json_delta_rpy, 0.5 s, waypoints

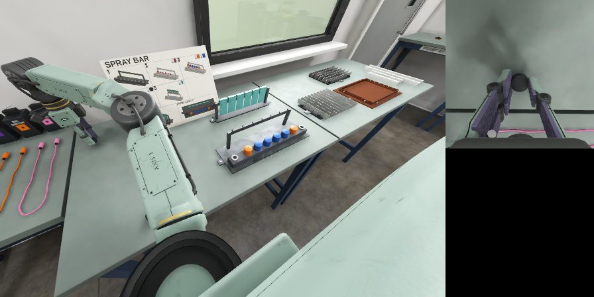R 857 205 40, 0 0 -100, -100 0 0, 25. Base. Camera 225 -39 453, 58 -34 -74, -50 -87 0

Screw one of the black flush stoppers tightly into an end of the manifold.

{"arm": {"position": {"x": -115.9, "y": -128.2, "z": 31.1}, "rotation": {"roll": -0.2, "pitch": 0.1, "yaw": 21.4}, "grip": 0.13}, "base": {"forward": 0.0, "left": -0.1, "turn_left": 0.0}}
